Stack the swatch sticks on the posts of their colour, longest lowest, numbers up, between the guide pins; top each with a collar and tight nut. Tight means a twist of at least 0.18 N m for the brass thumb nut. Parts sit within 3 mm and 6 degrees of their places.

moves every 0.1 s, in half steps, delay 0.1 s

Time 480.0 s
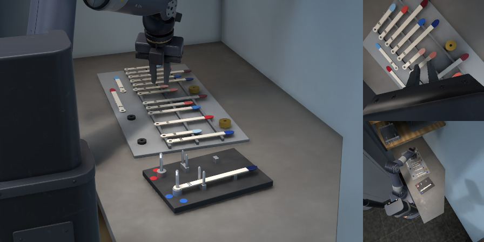C526 R490645607499595531597507479021e449555523

R489500512492534507500
R489500512490534506500
R489500512491534504500
R489500512491534504500
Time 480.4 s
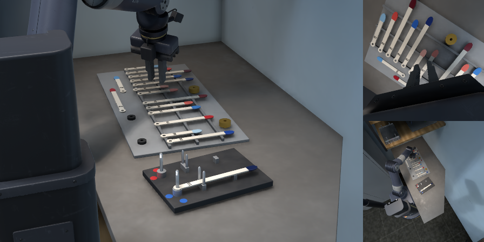C526 R488646610503597524588509454021e449557527

R490500510490532506500
R492502510490532506500
R489502512491534504500
R487500512491534504500
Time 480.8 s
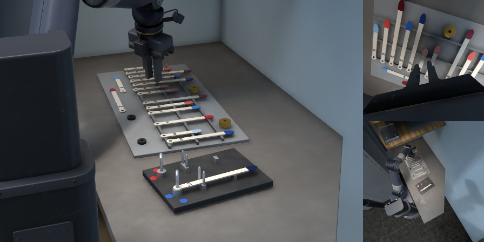C526 R486646612504599516574508433021e449559531

R487500513492534507500
R489500514492532507500
R487500513491532504500
R484500515491534504500
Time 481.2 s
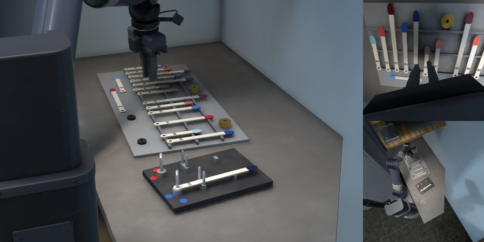C526 R484646616503600509554506416021e449561536

R484500517490534506500
R486500517490532506500
R487500513493524503500
R490500508498516502500
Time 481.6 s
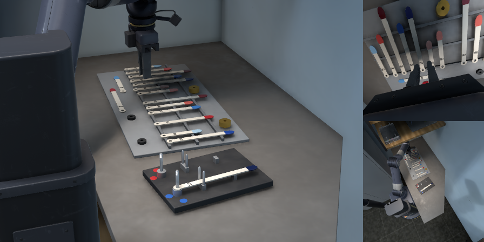C526 R480646619501600501532501405021e450565543

R495498505500508502500
R498500502500504502500
hold
hold
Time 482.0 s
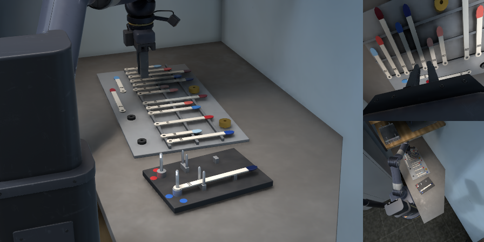C526 R479646620500600500526500403021e450566544

hold
R500508500
R502520500
R502526500
R500524500
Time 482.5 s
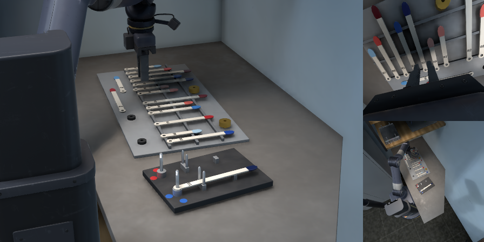C526 R479649621500600500526500403021e450567545

R498518500
R500512500
hold
R500500498
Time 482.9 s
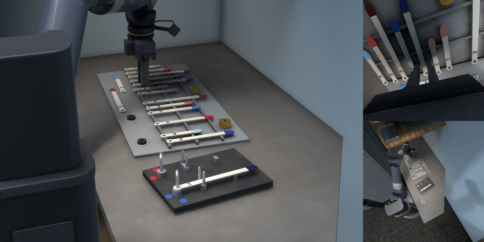C526 R479653621500600500526500403021e450568546

R498498498500500500479
hold
hold
hold
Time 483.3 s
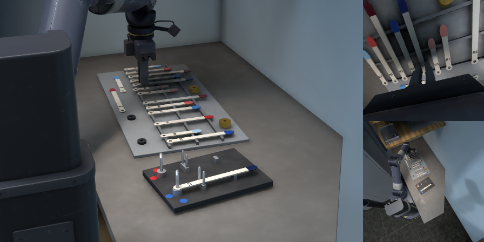C526 R479653621500600500526500403011e450568546

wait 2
R500488498
R502474492
R506462475
R510460453500498500500
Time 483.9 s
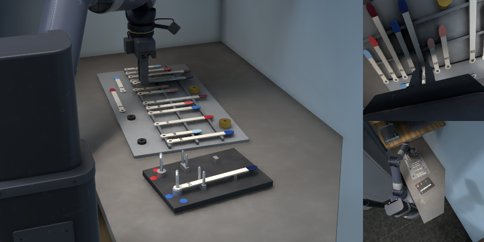C526 R479651620500600500526500404011e450567545

R514468427
R519476406500498500500
R520484398500496500500
R521490396
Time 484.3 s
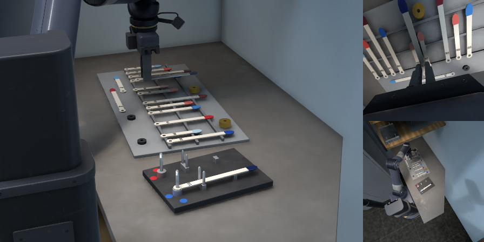C526 R482644606500600501528501404011e448559533

R521492396498496500500
R521492394498496500500
R521492396498496500500
R521492396498496500500
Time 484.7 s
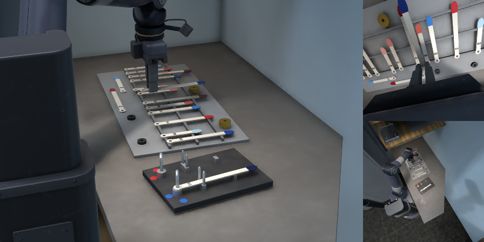C526 R486642583500600501531501405011e445552516

R523492396498496500500
R523490395498496500500
R521488394498496500500
R521488396498494500500
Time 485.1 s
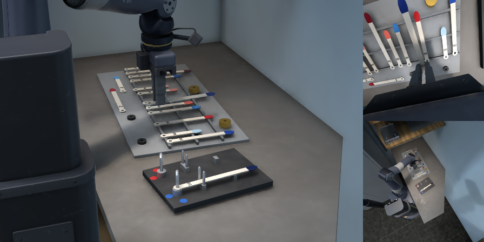C526 R491640560500600500533500406011e438549502

R523488396
R523488396498496500500
R521488396498496500500
R521488396498496500500
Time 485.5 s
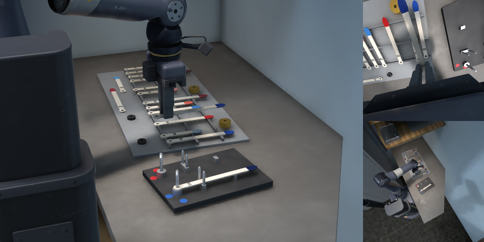C526 R495638537500600500537500407011e430549493

R523490396498496500500
R523492395498496500500
R523496396498496500500
R522498400498496500500
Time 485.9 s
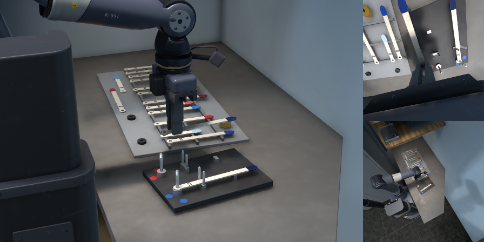C526 R499636515500600501540501408011e423549492

R519502412
R517504422498498500500
R515508440
R512512456
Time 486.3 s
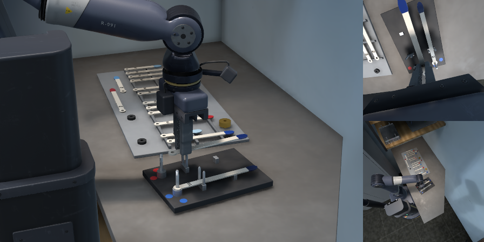C526 R503636495500600501542501409011e423549494

R508514475
R504512491
R500508498
R500502500
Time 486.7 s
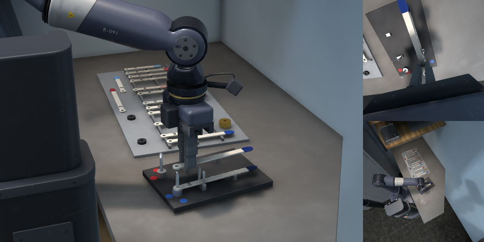C526 R504639489500600500542500409011e426549494

hold
hold
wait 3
R502500502
hold
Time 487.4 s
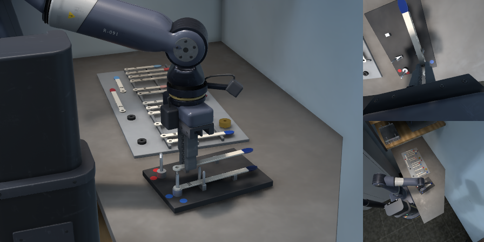C526 R504639489500600500542500409011e426549494

hold
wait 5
R500504502
R500508502
R500510502
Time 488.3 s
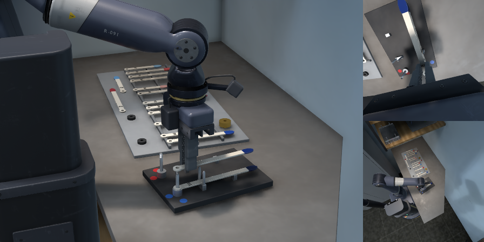C526 R504640489500600500542500409011e427549494

R500510500
R500510500
R500510500
R500512502
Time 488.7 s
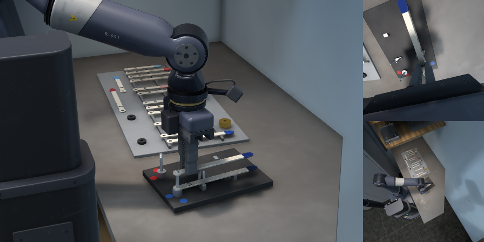C526 R504642489500600500542500409011e428549494

R500512502
R500512500
R500510500
R500510500
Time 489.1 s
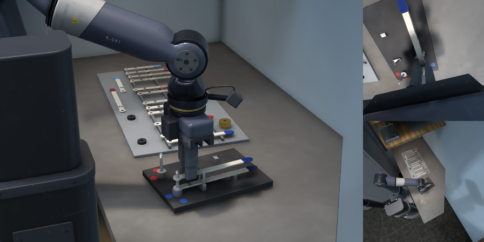C526 R504645489500600500542500409011e429549494

R500510502
R500512502
R500512500
R500510500
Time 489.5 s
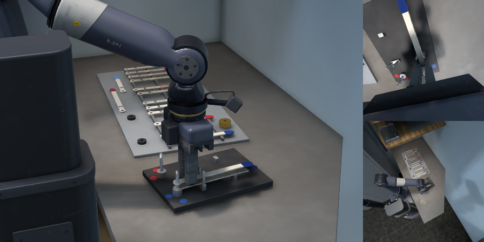C526 R504648489500600500542500409011e430549494

R500510500
R500508502
hold
hold
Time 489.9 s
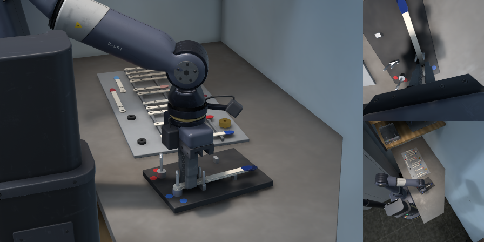C526 R504649489500600500542500409011e431549494

R500502500
hold
R500502500500500500510
hold
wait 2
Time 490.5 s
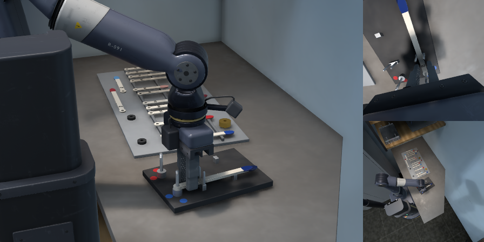C526 R504650489500600500542500409021e431549494

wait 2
R500486500
R500472500
R500456502
R499446504
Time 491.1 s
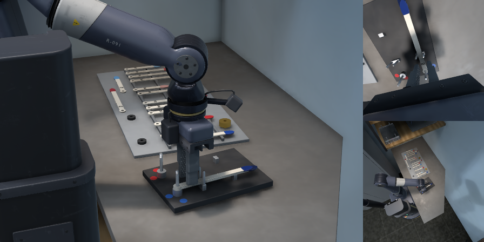C526 R504646489500600500542500409021e430549494

R498450518
R498464538500502500500
R498480565500506500500
R496494585500508502500
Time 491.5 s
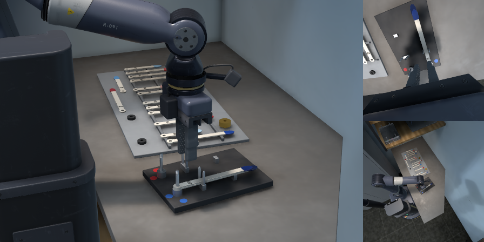C526 R504636495501600500541500409021e425549494

R494504601500510502500
R493510607502512500500
R493524605502512498500
R493534599502512500500
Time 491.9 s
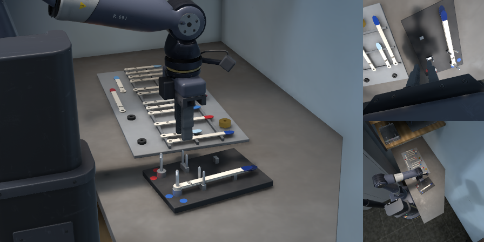C526 R503637516500600499533500406021e427549493

R494532591502510500500
R495524579502508500500
R496518563
R497516549
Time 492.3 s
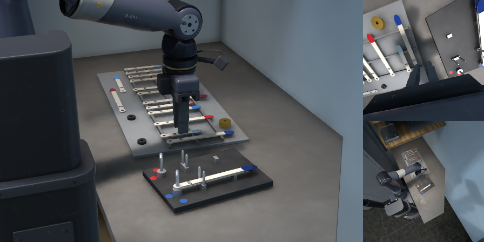C526 R502643534500600499527499404021e435549496

R497512530
R499510514
R501508506
hold
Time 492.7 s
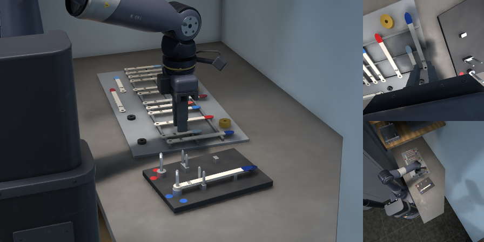C526 R502646540500600500527500404021e439549499

hold
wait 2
R500510500
R498522498
R498528498
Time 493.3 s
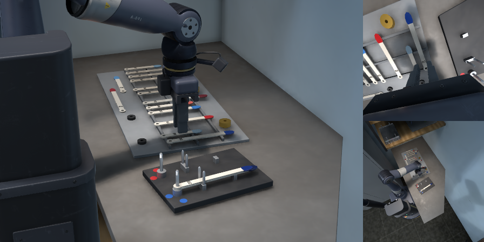C526 R502647540500600500527500404021e439549500

R500526500
R500518500
R500510500
R500504500
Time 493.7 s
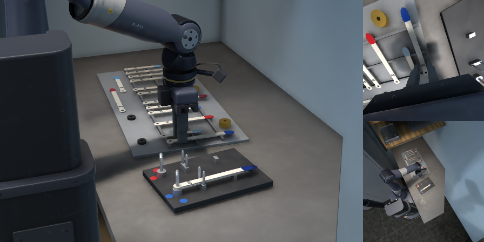C526 R502652540499600500527500404021e441550501

R500502500
hold
R500500500500500500479
hold
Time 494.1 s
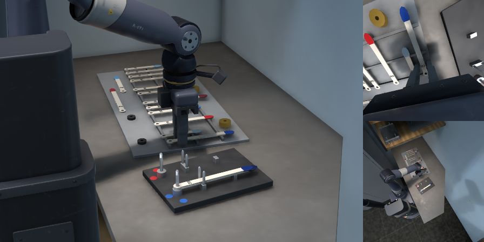C526 R502653540500600500527500404021e442550501

hold
hold
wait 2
R500488500
R500476498
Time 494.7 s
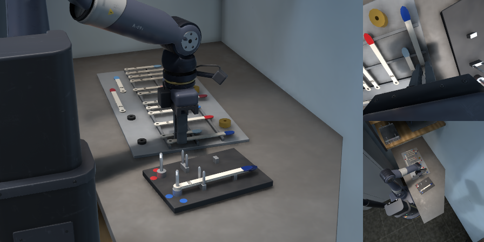C526 R502653540500600500527500404011e442550501

R500464490
R501458478
R503462458500498500500
R506470438498494500500
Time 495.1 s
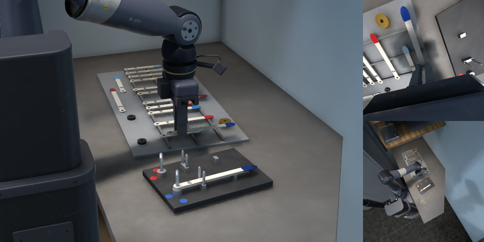C526 R502646537500600500527500404011e438549498

R505472421498492500500
R505468413498490500500
R506470407500488500500
R507476405498488500500
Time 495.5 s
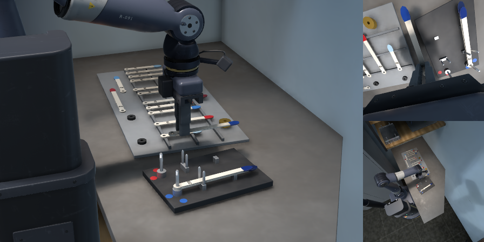C526 R503639522500600500532500405011e430549494

R507486405498490500500
R505494411498492502500
R505500421498492502500
R505504431498494500500
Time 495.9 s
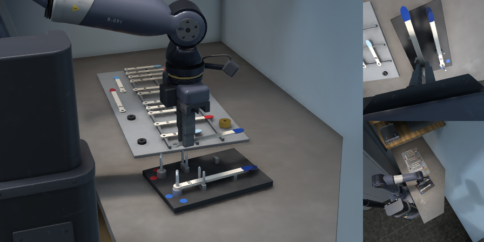C526 R504636501500600501539501408011e425549493

R503512449
R501516466
R502516482
R501514494
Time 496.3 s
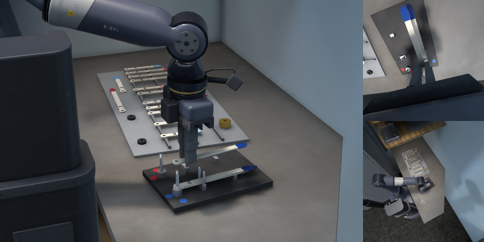C526 R504638490500600500542500409011e426549494

hold
hold
hold
hold
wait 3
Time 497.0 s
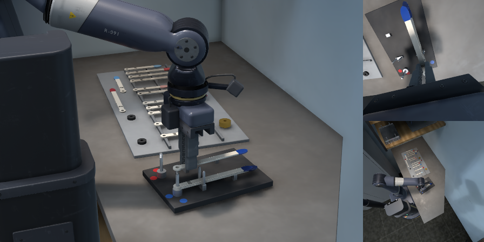C526 R504639489500600500542500409011e427549494

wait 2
R500502500
R500504500
R500508500
R500510502
R500510502
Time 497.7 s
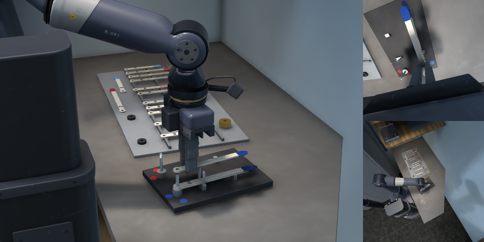C526 R504641489500600500542500409011e427549494

R500510500
R500512500
R500512500
R500512500
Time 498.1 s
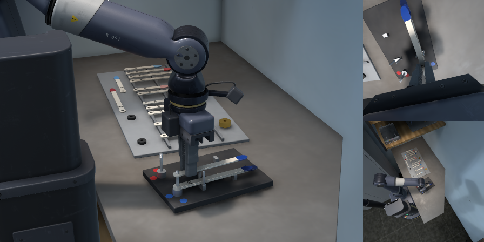C526 R504643489500600500542500409011e428549494

R500510500
R500510502
R500510502
R500512500
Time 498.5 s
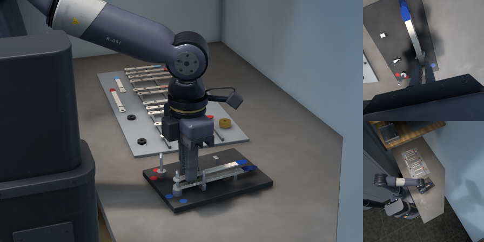C526 R504646489500600500542500409011e429549494

R500512500
R500510500
R500510502
hold
